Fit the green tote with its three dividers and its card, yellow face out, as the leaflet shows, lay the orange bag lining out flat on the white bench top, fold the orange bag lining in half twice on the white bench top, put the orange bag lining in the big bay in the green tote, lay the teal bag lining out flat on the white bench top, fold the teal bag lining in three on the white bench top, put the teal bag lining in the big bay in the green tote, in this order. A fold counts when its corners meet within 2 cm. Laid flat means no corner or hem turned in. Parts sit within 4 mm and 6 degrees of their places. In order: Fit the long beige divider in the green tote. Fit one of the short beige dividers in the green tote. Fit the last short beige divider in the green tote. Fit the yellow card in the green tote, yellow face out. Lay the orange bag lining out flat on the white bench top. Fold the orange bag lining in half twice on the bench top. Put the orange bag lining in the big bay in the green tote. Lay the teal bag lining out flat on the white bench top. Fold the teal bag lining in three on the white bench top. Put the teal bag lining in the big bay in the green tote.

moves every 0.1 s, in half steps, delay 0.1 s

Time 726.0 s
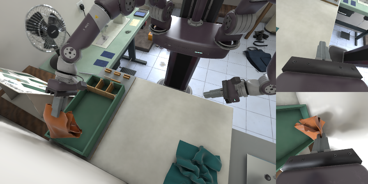C557 R419614301468560427476420445005e482559392 L575645337424562518524500597000e618548359

R495532491506500498500
R496542493507500496500
R500540500506500498500
R507540515506500498500
R513538528506500498500
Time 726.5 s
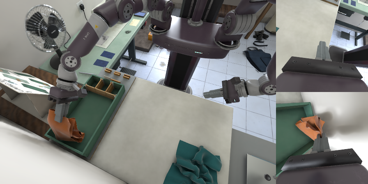C557 R418625300470565430473424440005e480565389 L575645337424562518524500597000e618548359

R518536540510500497500
R521534547512500495500
R523532552512500495500
R524532553512500495500
R524532556512500495500
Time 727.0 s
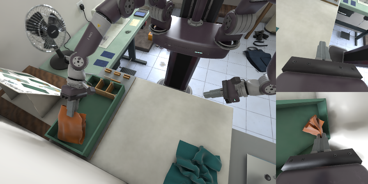C557 R424634312472572437471431434005e482561393 L575645337424562518524500597000e618548359

R524530556512500493500
R524530553512500493500
R521528550512500495500
R521526550512500495500
R523522549513500494500
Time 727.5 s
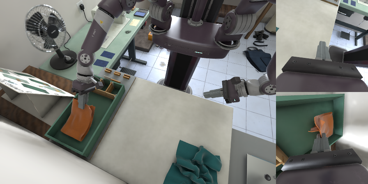C557 R429642325475579444468439428005e484557398 L575645337424562518524500597000e618548359

R521522547513500494500
R520520546512500495500
R518518543512500495500
R516514541512500495500
R515512537512500495500
